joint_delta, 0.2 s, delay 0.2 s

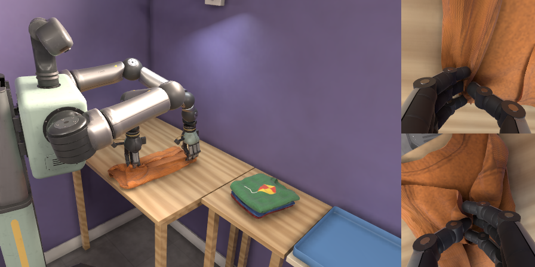R joints 102 -8 -107 105 -69 6 118, 361 108 43, 1 1 -100, 9 100 1, 0, tips 0 -4 143, 23 1 144, 0 12 148, -23 1 144. L joints 102 8 -125 69 -61 19 75, 644 94 27, 6 1 -100, -21 98 0, 0, tips 0 7 143, 23 -6 146, 0 -11 147, -23 -7 146. Torso joints 673. Base. Camera -33 -1051 788, 49 76 -43, 86 -51 6

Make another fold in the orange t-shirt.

R499498500498500500500506t500491502i500510503m500498498r500510502 L500501500501500499500505t500505502i500496501m500501500r500496501
